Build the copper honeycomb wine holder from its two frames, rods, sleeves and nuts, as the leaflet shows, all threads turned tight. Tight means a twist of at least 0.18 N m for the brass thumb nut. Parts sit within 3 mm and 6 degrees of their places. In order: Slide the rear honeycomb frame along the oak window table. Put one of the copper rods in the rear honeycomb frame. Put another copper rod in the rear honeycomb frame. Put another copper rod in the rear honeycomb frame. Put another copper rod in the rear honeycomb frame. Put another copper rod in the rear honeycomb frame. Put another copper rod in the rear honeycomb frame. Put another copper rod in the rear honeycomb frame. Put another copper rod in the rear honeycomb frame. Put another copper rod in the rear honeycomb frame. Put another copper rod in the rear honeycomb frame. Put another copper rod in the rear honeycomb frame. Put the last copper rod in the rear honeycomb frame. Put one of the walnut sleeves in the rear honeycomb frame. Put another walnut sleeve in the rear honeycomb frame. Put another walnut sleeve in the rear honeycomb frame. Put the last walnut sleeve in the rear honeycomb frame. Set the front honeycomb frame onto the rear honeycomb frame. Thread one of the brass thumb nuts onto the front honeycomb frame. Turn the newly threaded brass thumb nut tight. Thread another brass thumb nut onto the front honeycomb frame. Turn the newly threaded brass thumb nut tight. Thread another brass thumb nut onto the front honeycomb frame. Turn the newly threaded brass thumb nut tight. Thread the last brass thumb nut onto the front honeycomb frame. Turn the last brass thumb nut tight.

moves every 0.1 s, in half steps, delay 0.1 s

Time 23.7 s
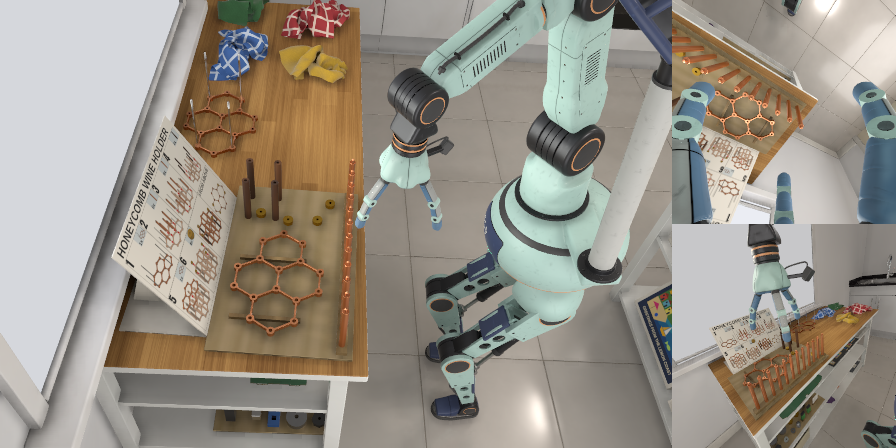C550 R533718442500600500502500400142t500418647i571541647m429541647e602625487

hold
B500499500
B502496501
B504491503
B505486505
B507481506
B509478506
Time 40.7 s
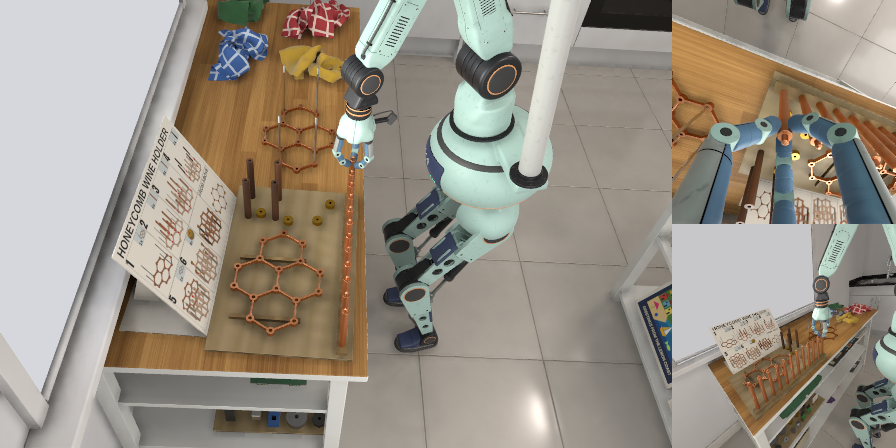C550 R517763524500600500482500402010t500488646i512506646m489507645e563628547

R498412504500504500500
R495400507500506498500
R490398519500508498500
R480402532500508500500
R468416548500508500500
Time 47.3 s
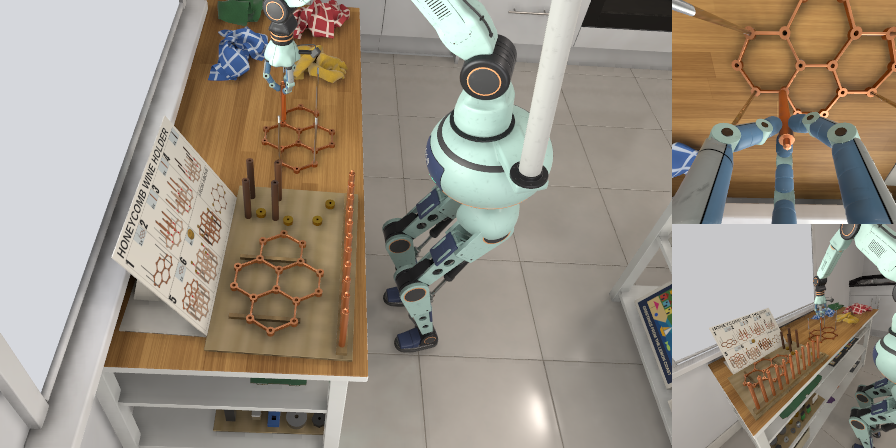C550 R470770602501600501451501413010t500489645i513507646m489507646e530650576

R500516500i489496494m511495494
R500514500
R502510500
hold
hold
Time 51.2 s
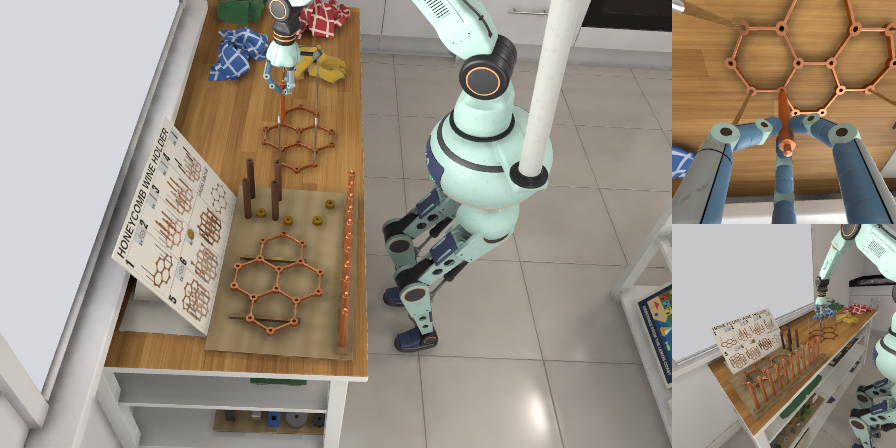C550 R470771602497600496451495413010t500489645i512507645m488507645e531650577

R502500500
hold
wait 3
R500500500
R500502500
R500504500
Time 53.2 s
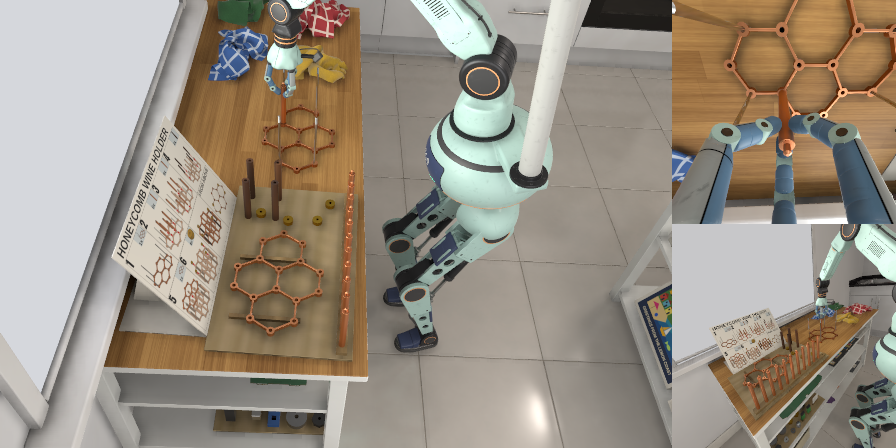C550 R470773602497600496451495413010t500489646i512507645m488507645e530652578

hold
R500502500
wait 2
Rt500502499i494498497m506498497
R500500500t500499500i499500500m501500500
Rt500498500i502501500m498501500
R500496500t500496500i503502500m497502500
R500480500t500488500i509505500m491505500
R502460498t500486500i512507500m488507500
R507442489t500489501i508504501m491505501
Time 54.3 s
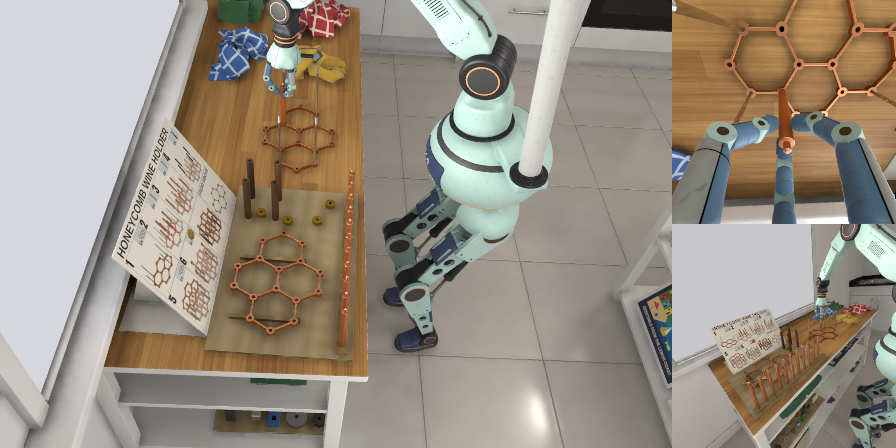C550 R470770602497600496451495413024t500480646i518511646m483510646e532649577

R513432477500498500500i504502501
R526436455500494498500
R539446430500490498500
R545464415502488498500
R547482411502490498500
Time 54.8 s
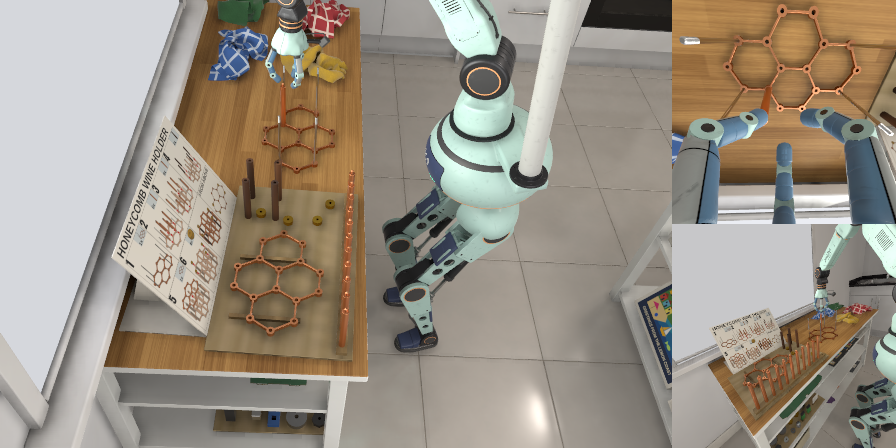C550 R476754590497600496455496411040t500472647i524514647m476514647e544637567

R549494409500490498500
R552500408500490498500
R551504410500490498500
R550506407500488498500
R550508407500488498500
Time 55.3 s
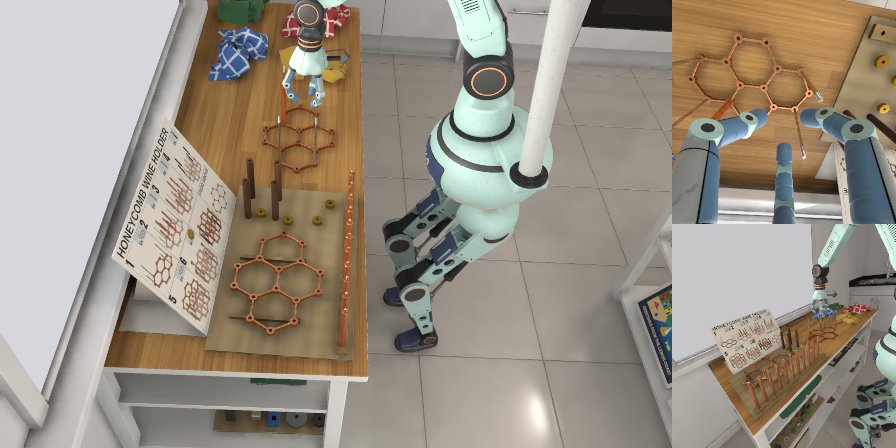C550 R490754565498600498464498407040t500472647i524514647m476514647e555631558

R549508409500490498500
R549506409500490498500
R551508410498490498500
R552508408498490498500
R550508407500488498500
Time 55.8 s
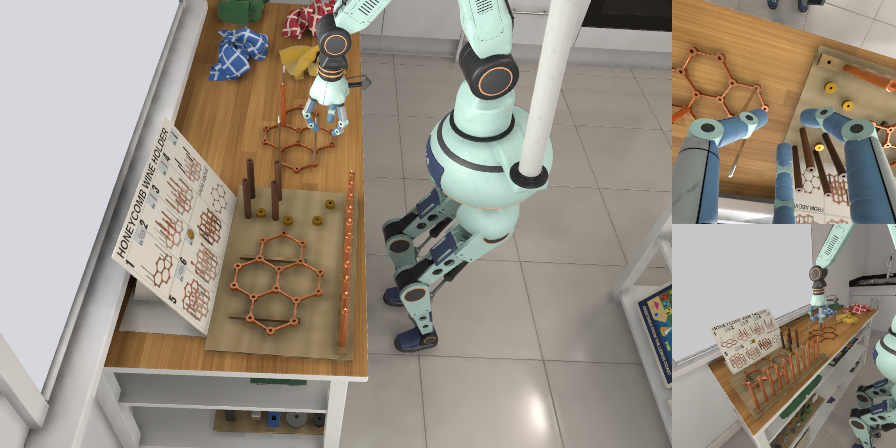C550 R504756540499600499473499404040t500472647i524514647m476514647e562628551

R547508411500488500500
R544508417500490500500
R539506430498494498500
R529508445498496498500
R519512464
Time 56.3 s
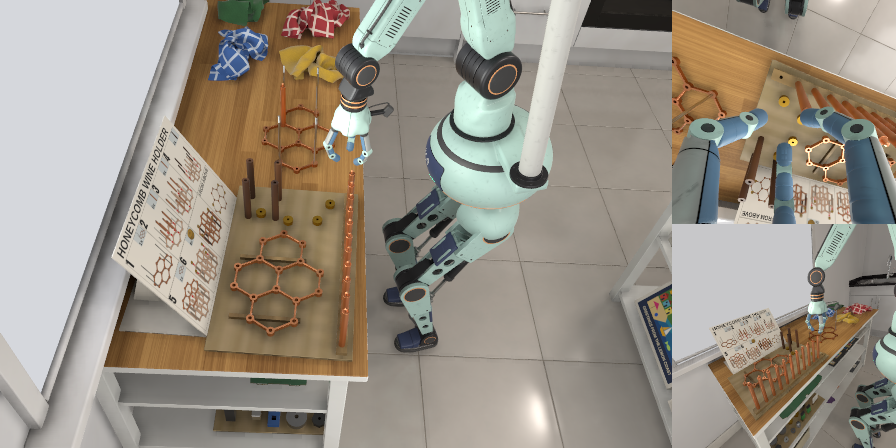C550 R515758518500600501482501402040t500472647i524514647m476514647e563628546

R508516481
R503510494
hold
hold
R500526500t500512500i490494500m510494500
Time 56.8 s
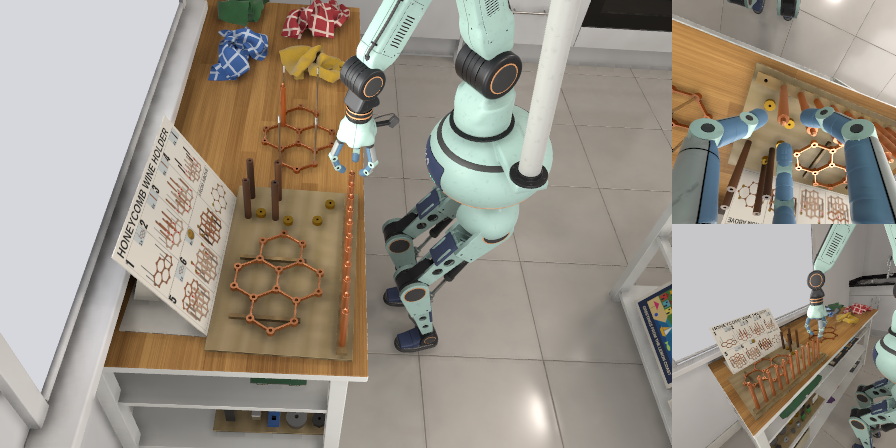C550 R517760515500600500482500402040t500472647i524514647m476514647e562629544

R498550500
R498544500t500513500i489494500m511493500
R498524502t500506500i495497500m505497500
R500508502t500502500
Rt500504498i494497497m505497497
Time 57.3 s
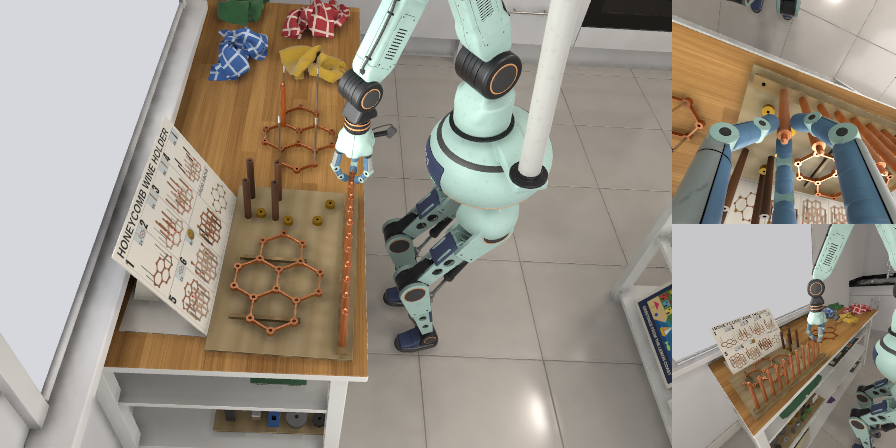C550 R517769515500600500482500402014t500486647i513508647m487508647e556632541

Rt500507496i490494495m510494495
Rt500509496i488493494m511493494
Rt500509496i489494494m511494494
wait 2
Rt500508496
hold
R500498500
R500484500
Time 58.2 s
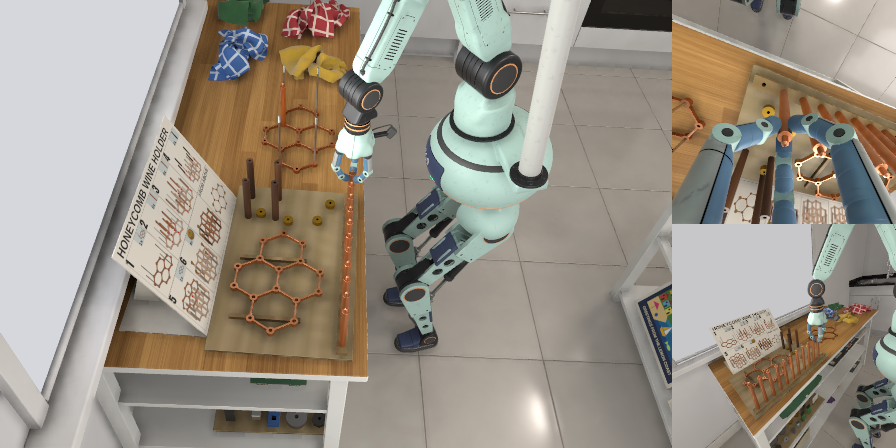C550 R517768515500600500482500402010t500488646i511507646m488507646e556632541

R500466502
R496452514500502500500
R492446531500504500500
R484456563500508500500
R477472588500510500500
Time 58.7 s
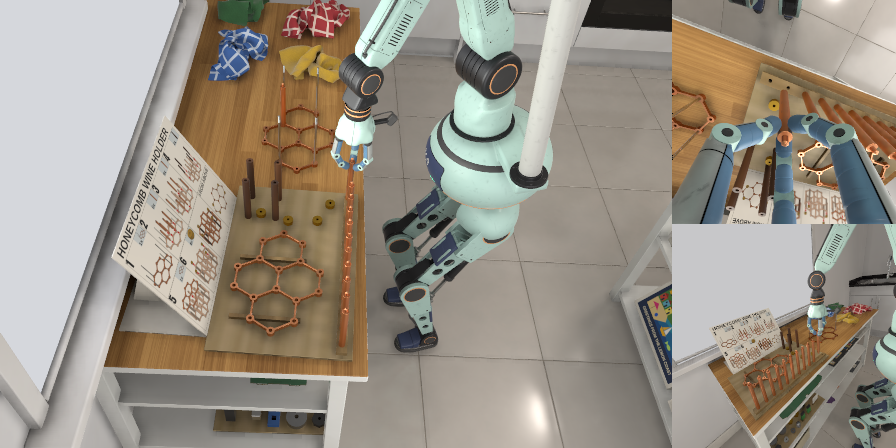C550 R516758520500600500480500402010t500488646i511507646m488507646e565628548

R471488601500512500500
R469498605502512500500
R469504603502512500500
R471508603502512500500
R471510607502512500500
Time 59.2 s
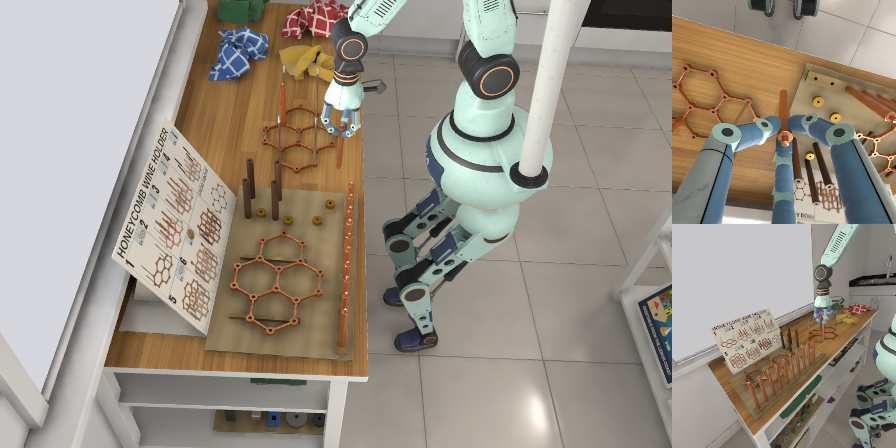C550 R508756547500600499470499405010t500488646i511507646m488507646e564627554

R471510605502512500500
R469510605504512500500
R469510605504512500500
R471510603502510500500
R471512603502510500500
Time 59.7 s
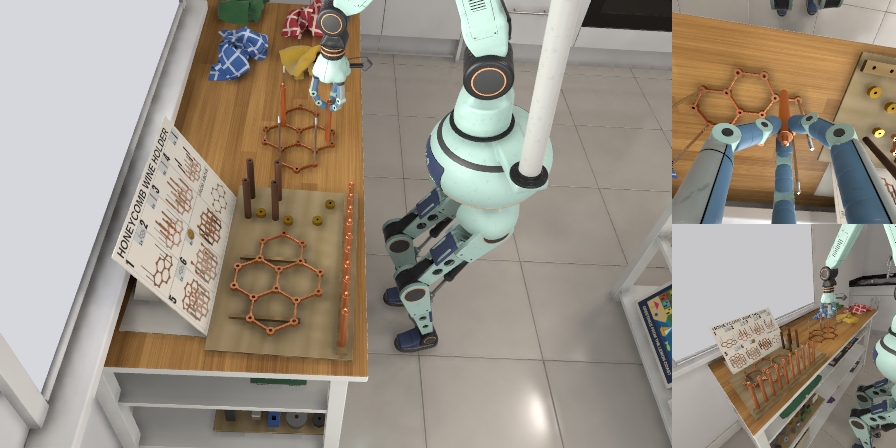C550 R501758576500600499459499409010t500488646i511507646m488507646e556631562

R472514599502512500500
R475514592502512500500
R479518576502508500500
R483522556502506500500
R490524531
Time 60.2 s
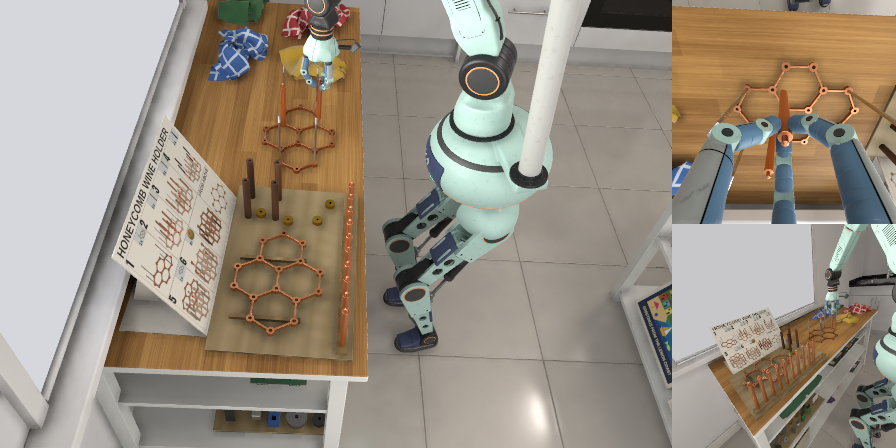C550 R495762599501600499451499413010t500488646i511507646m488507646e546637572

R497524510
hold
R500504498
R500500500502500502500
hold
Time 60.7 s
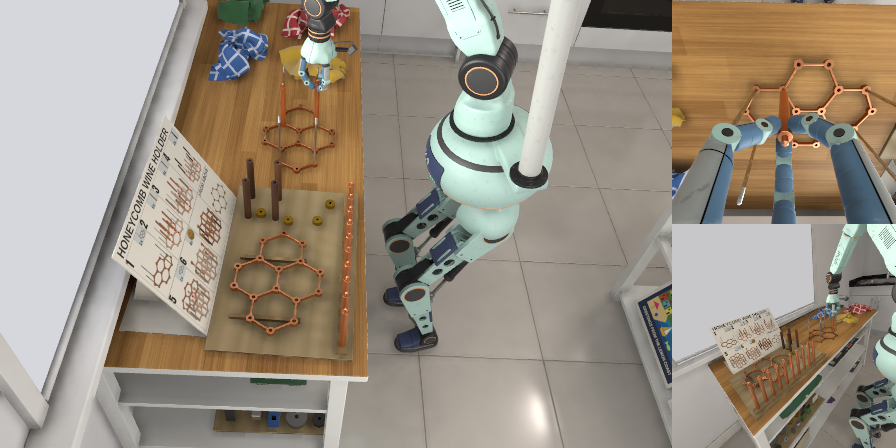C550 R494766602500600500451500413010t500488646i511507646m488507646e544638574

hold
R500506500498500498500
R500510502
R500508502
R500504500
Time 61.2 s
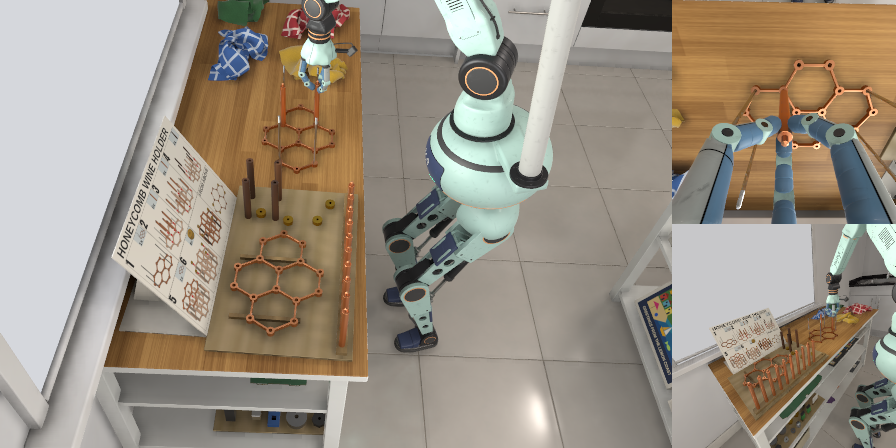C550 R494767602501600499451500413010t500488646i511507646m488507646e543639574

hold
R500502500
hold
hold
hold
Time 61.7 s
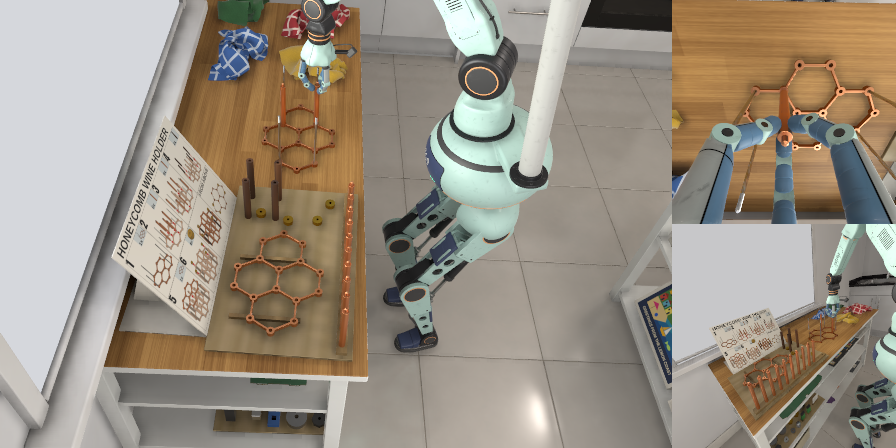C550 R494768602501600499451500413010t500488646i511507646m488507646e543639574

hold
R500502500
R500504500
R500504500
R500506500
R500508500
R500508500
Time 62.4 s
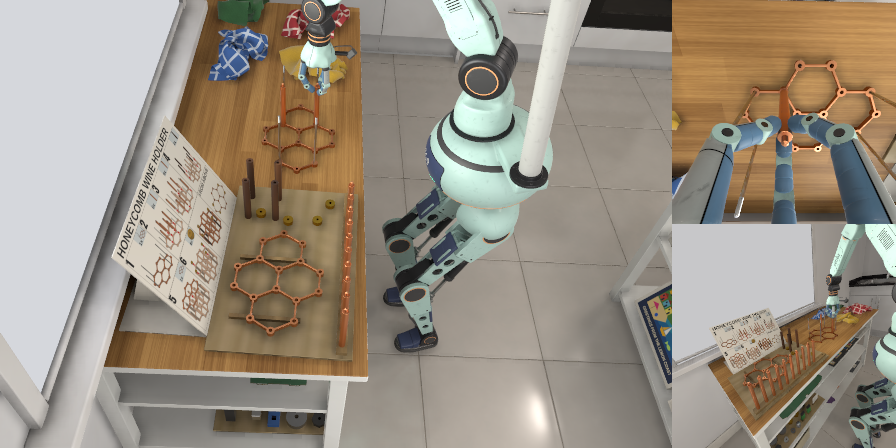C550 R494770602501600499451500413010t500488646i511507646m488507646e542640575

R500508500
R500506500
hold
hold
R500500500498500500500t500504498i494497497m505497497
Rt500499500i499500500m501500500
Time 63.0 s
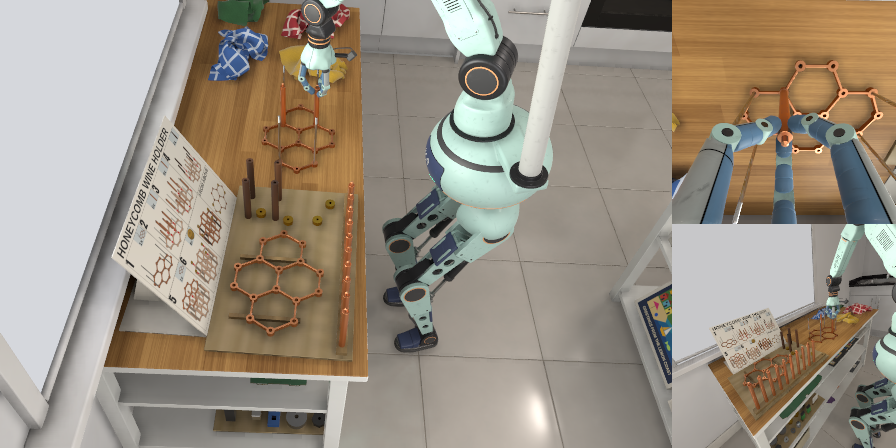C550 R494771602501600499451499413010t500488646i511507646m488507646e541641575

R500500500t500498500i502501500m498501500
R500496498t500496500i504502500m497502500
R500480498t500489500i509505500m491505500
R500460498t500486500i512507500m488507500
R504444484i509505500m491505500
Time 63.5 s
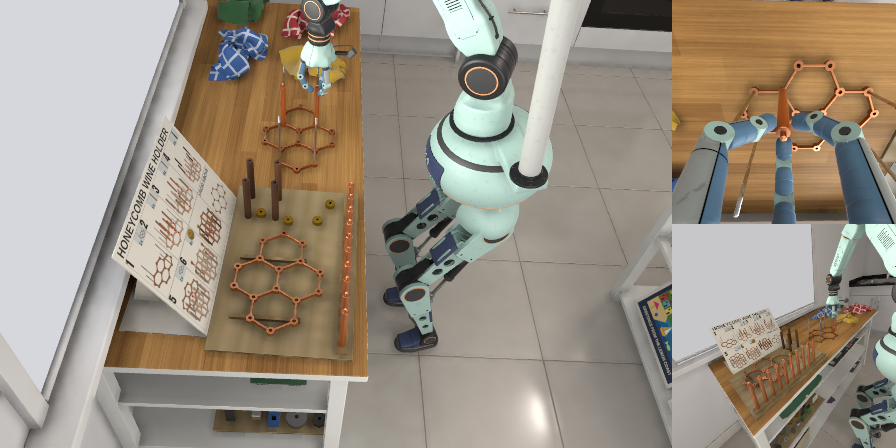C550 R494766602501600499451499413029t500477646i519511647m480511646e544639574

R510438467500498500500t500495500
R515448439500494500500
R520460418500490498500
R522476404500490498500
R524488400500490500500
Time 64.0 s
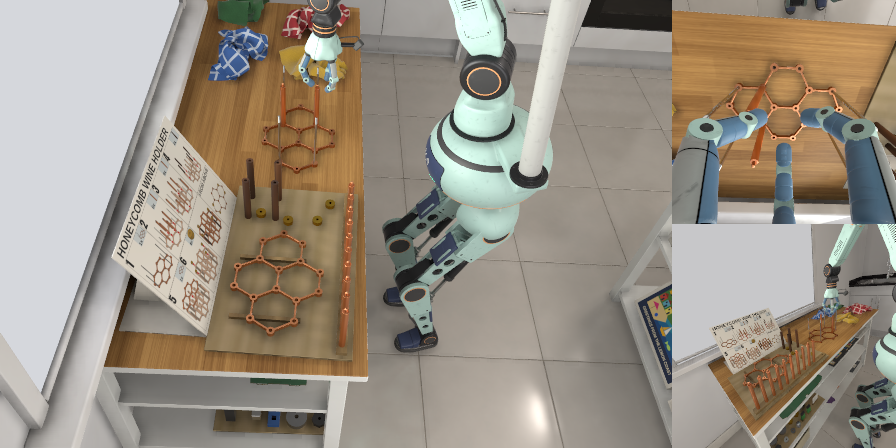C550 R498754584501600500456500410040t500472646i524514647m476514646e556630563

R524498400500488500500
R524502400498488500500
R524506400498490500500
R525508398498490500500
R525508398498488500500
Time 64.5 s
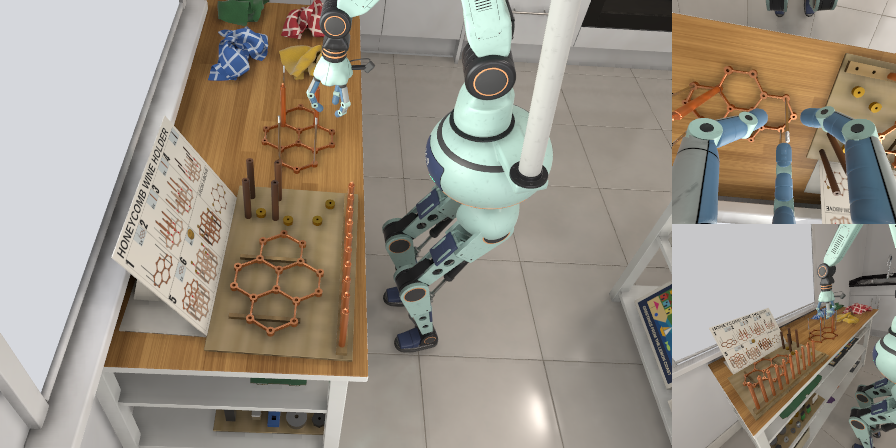C550 R504754557501600501465501406040t500472646i524514647m476514646e563628556

R524506400498490500500
R525506398498490500500
R525506398498490500500
R524508400498490500500
R524508400498488500500
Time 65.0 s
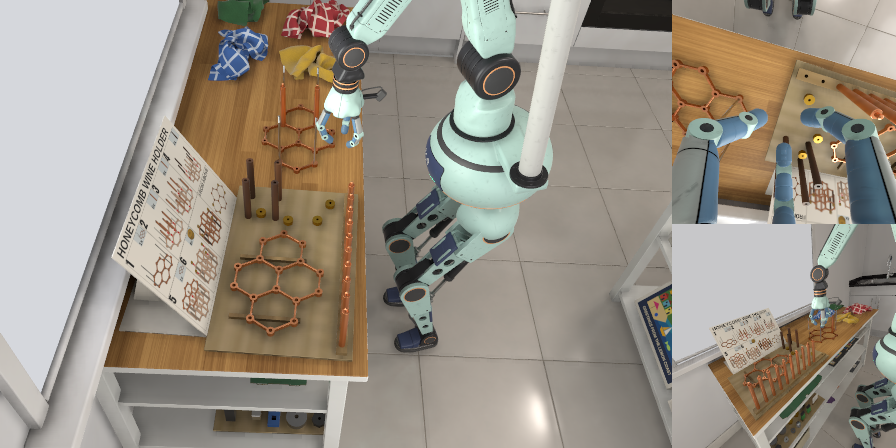C550 R511756529500600501475501403040t500472646i524514647m476514646e564628549

R522508404498488500500
R521508408498490500500
R520508422498494500500
R513510439
R509512463
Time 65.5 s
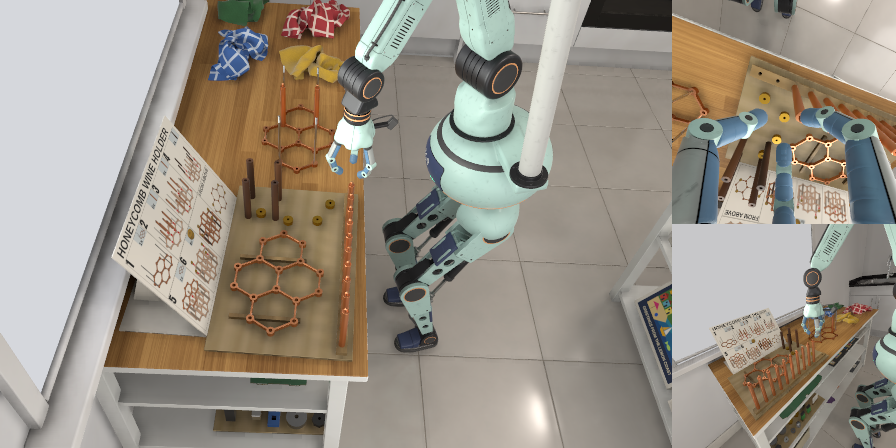C550 R516758507500600501482501402040t500472646i524514647m476514646e562630542

R504514480
R501510492
hold
hold
hold
R500528500t500511500i490494500m510495500
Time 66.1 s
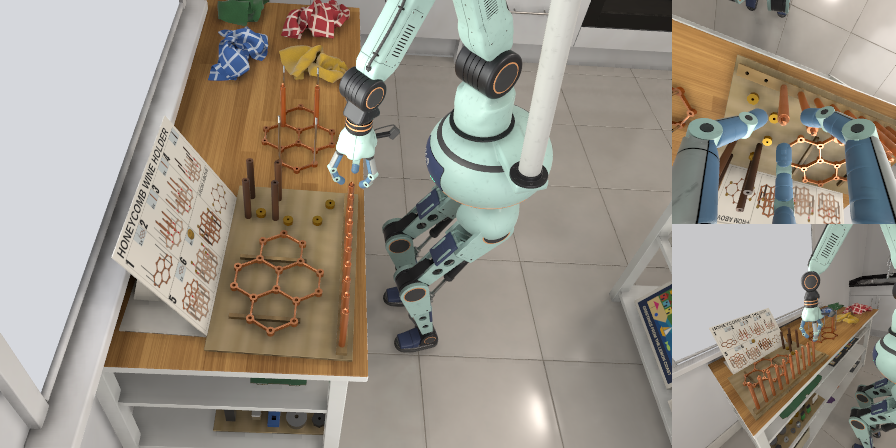C550 R517760505500600500482500402040t500472646i524514647m476514646e560631540

R498552500
R498544500t500512500i489494500m510494500
R500522502t500502499i497499499m502499499
R502508502t500505498i493496497m506496497
Rt500501500i498499500m501499500
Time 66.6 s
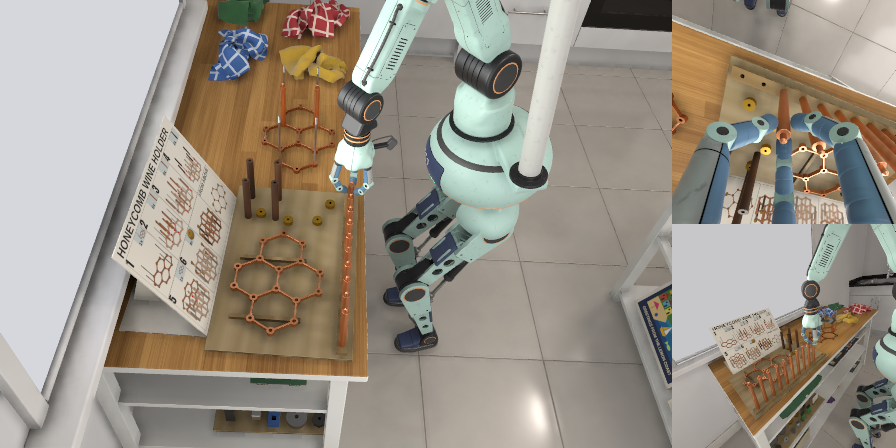C550 R517769505500600500482500402017t500484646i514508646m485509646e555634536

R500500500500498500500t500504499i495497498m505497498
Rt500506498i492495496m508496497
R500500500t500508496i490494494m510494494
Rm509495495
Rm509495495
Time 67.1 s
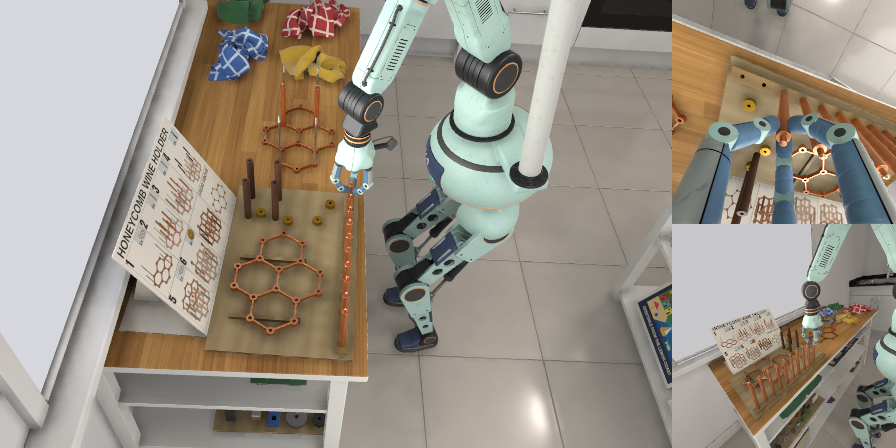C550 R517769505500600500483500402010t500487645i511506645m488507645e555634536

Rt500507497
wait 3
R500496500
R500482500
R500464500
R500444502
R497428508
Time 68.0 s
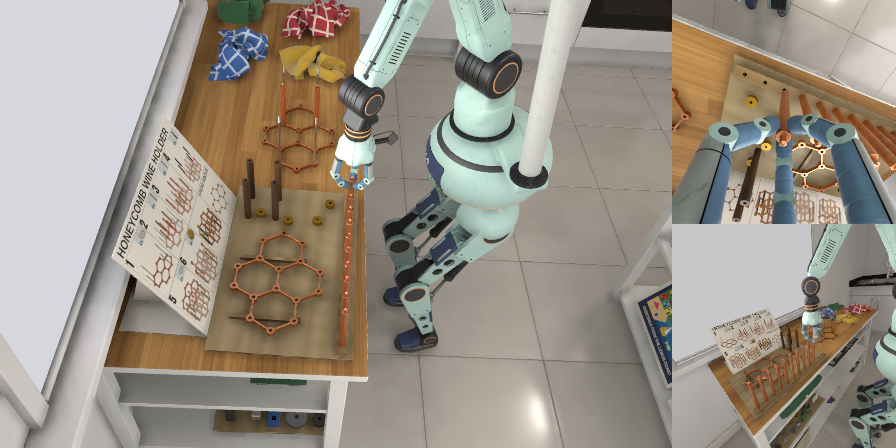C550 R516761505500600500482500402010t500487645i511506645m488507645e559631540

R489414523500504500500
R483406540500506500500
R477416560500506498500
R470428577500508498500
R465442588502508500500
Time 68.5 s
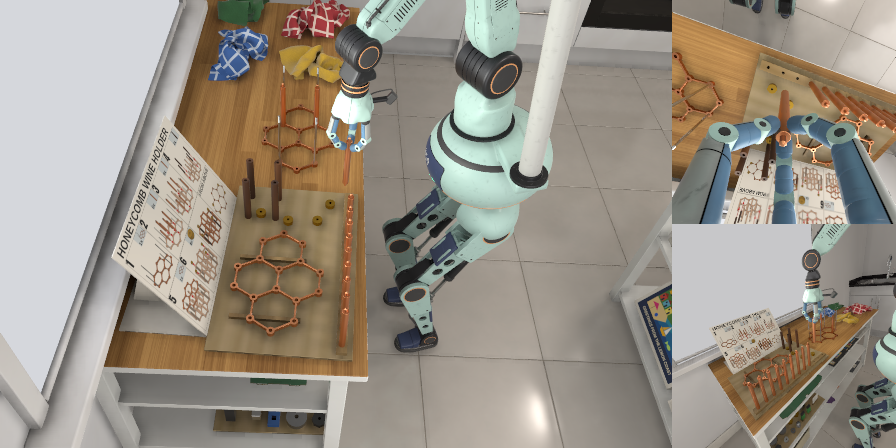C550 R512739518500600499477499403010t500487645i511506645m488507645e573625552

R462454594502508500500
R460464598502510500500
R457470602502510500500
R457472604502508500500
R460474600502508500500
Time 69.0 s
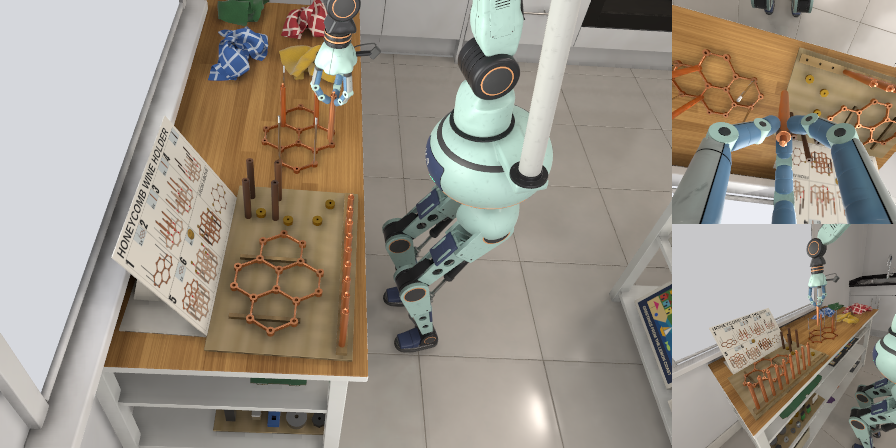C550 R501728544500600499470499405010t500487645i511506645m488507645e577624555

R459476602502508500500
R459476602502508500500
R457478602504510500500
R457484604504510500500
R457500604502508500500
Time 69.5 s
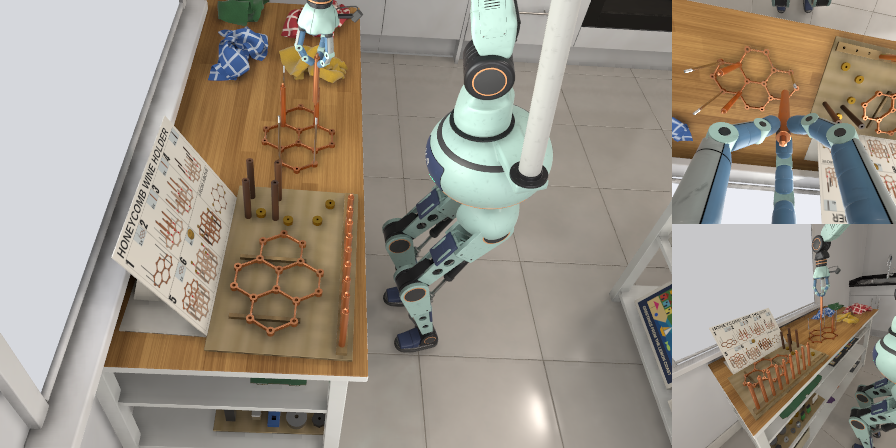C550 R491722572500600499462499408010t500487645i511506645m488507645e570625558

R460522600502508500500
R463550588502508500500
R471576571502508500500
R480598548502510500500
R489608527502510500500
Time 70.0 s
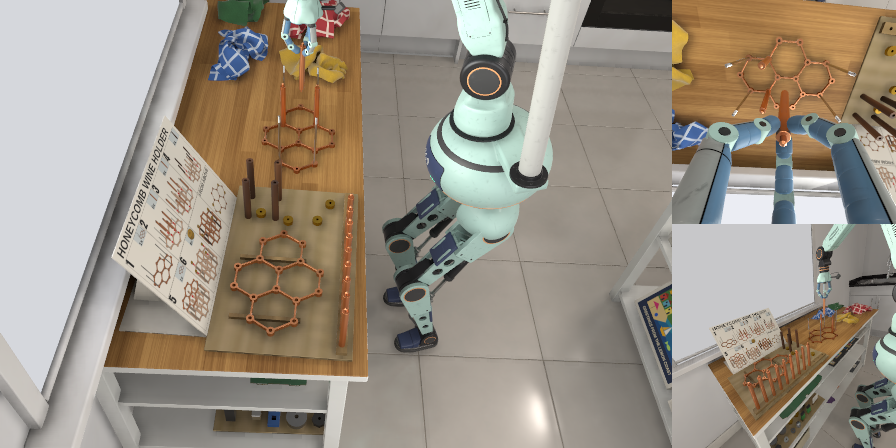C550 R483736593501600499455500411010t500487645i511506645m488507645e554632566

R495610511502508500500
R500604504502506502500i491496496m508494496
R500588500
R500570498
R500550498
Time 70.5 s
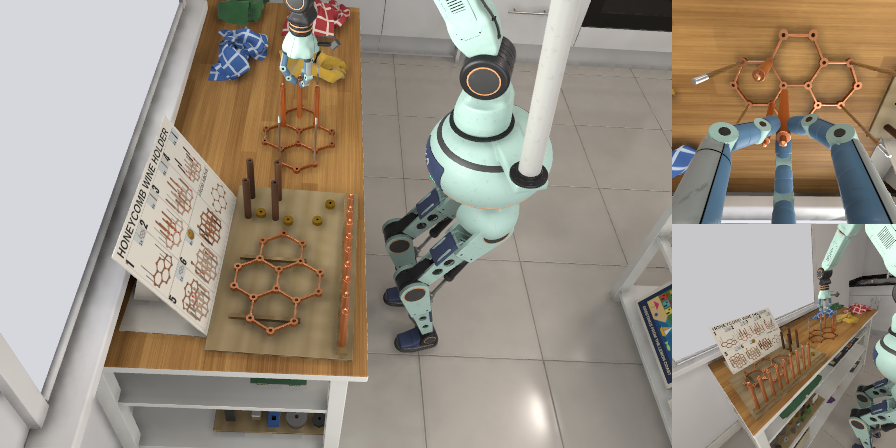C550 R482761594500600500451500413010t500487645i510507645m488507645e541640570

R500534500
R500516500m510495495
hold
hold
hold
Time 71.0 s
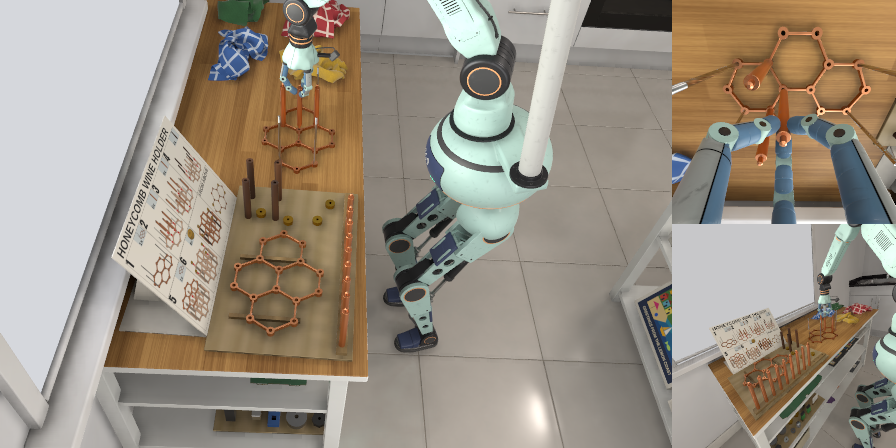C550 R482766594500600500451500413010t500487645i510507645m488507645e539642571

R500504502
R500510504
R500510504
hold
R500502500
Ri492494496
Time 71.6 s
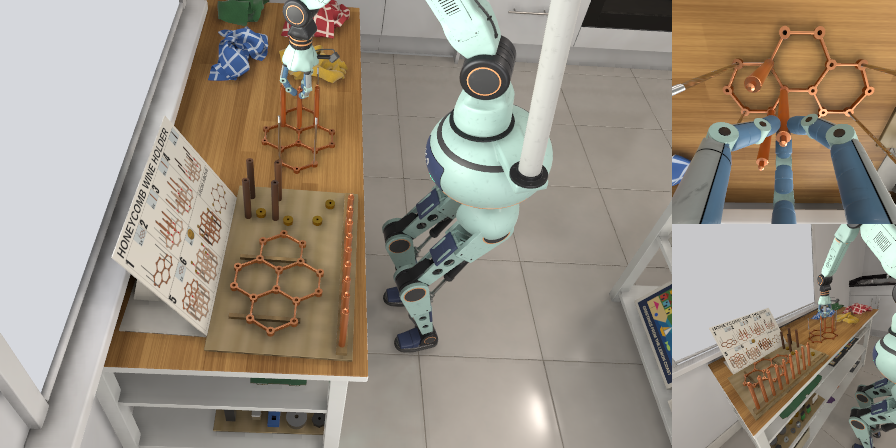C550 R482768595500600500451500413010t500487645i510507645m488507645e538643572

hold
hold
R502498498
hold
hold
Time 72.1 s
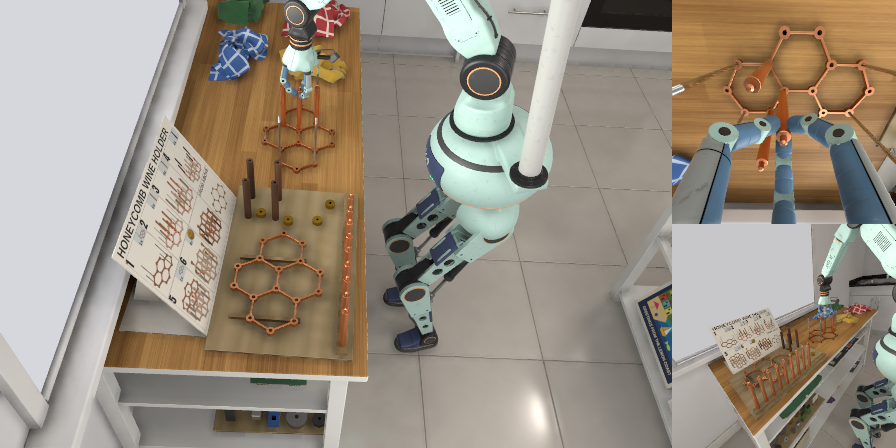C550 R482768595500600500451500413010t500487646i510506646m488507645e538642571

hold
R500500498
R500500496
hold
hold
R502500500
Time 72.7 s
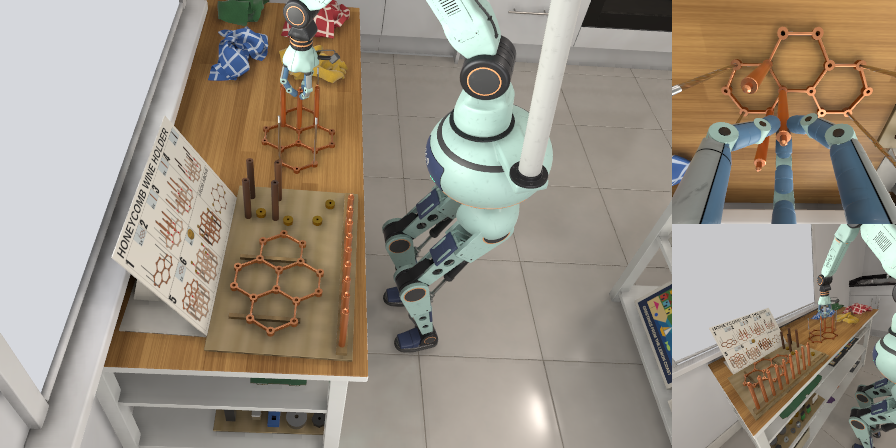C550 R482768594500600500451500413010t500487646i510506646m488507645e538642571

hold
hold
R500502500
R502502498
R502504498
R500504500
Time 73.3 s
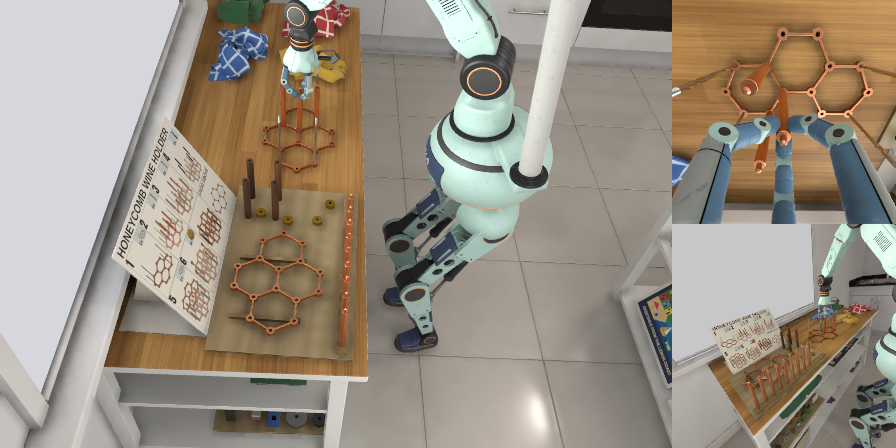C550 R483768594500600500451500413010t500487646i510506646m488507645e538642571

R500506500
R500508500
R500510500
R500510500
R500506500
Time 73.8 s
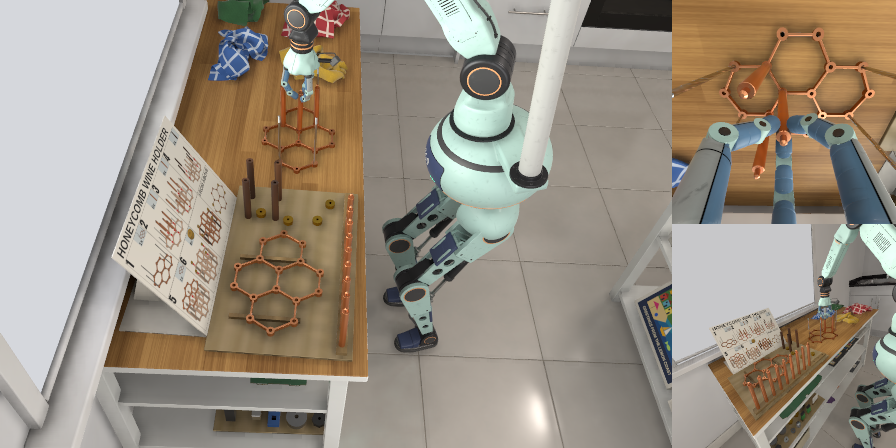C550 R482770594500600500451500413010t500487646i511506646m488507645e537644572

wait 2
Rt500504498i496497497m505498497
Rt500499500i499500500m501500500
R500500500t500498500i502501500m498501500
R500496500t500496500i504502500m496502500
R500480500t500489500i511506500m490505500
R502460496t500488501i512507501m489506501
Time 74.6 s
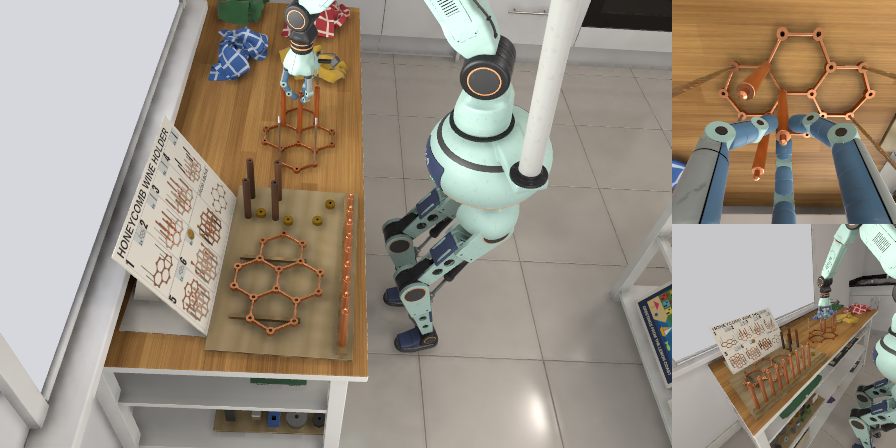C550 R482769594500600500451500413020t500481646i515508646m484509645e538643571

R506442483m492505501
R513436463500498498500
R522446438500494498500
R529462415500492500500
R534478403500490500500
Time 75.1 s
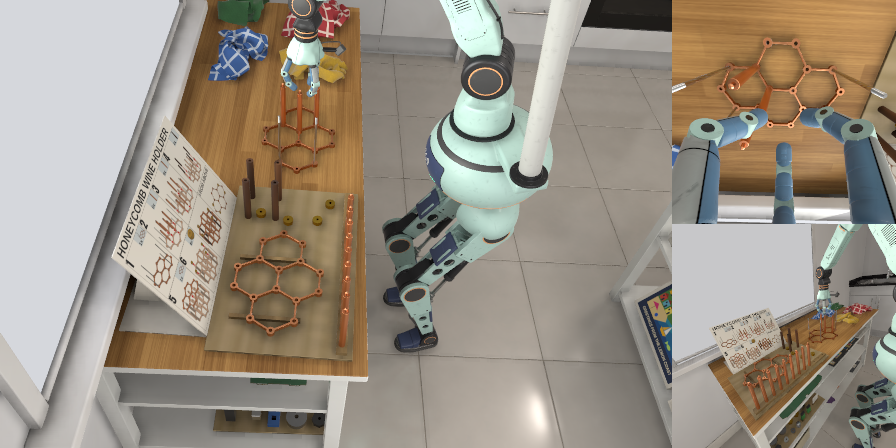C550 R487755581500600501454501411039t500472647i524514647m476514646e550634563

R536490400498488500500
R534498399498490498500
R534504399498490498500
R535506397498488500500
R537506398498488500500
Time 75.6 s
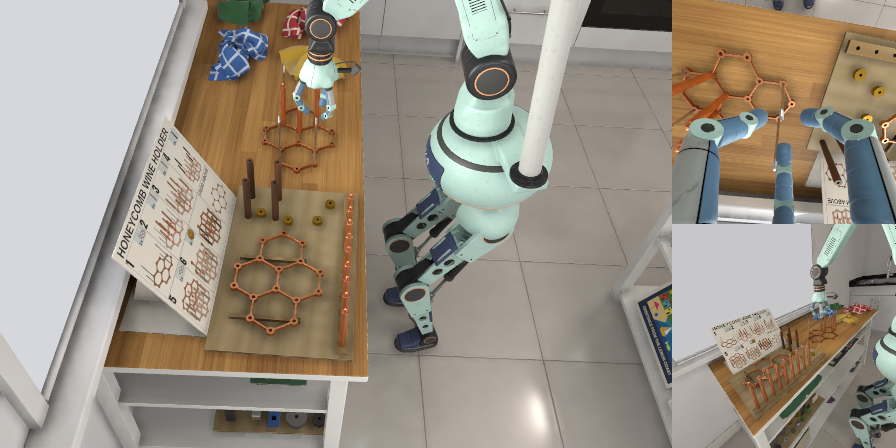C550 R496754553500600501463501407040t500472647i524514647m476514646e558630555

R537508398498490500500
R535508397498490500500
R535506397498490500500
R534506399498490498500
R535508397498490498500
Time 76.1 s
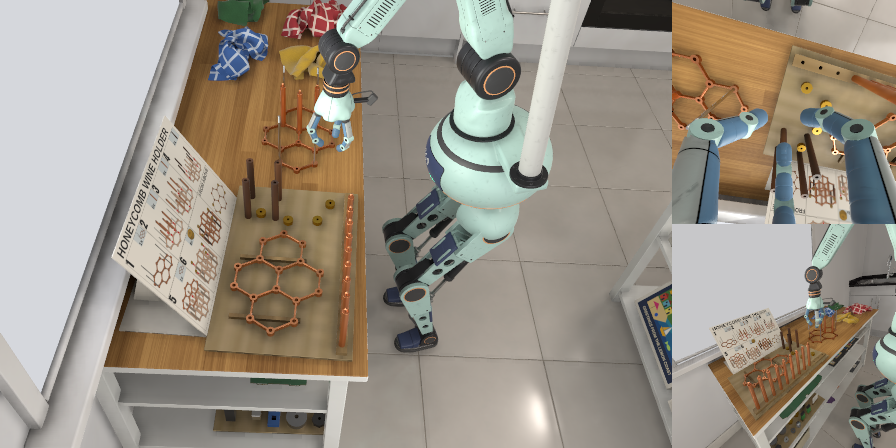C550 R506756526500600501473501404040t500472647i524514647m476514646e561629548

R535508397498488500500
R534508399498488500500
R532508407496490500500
R526508423496494500500
R522508438498496498500
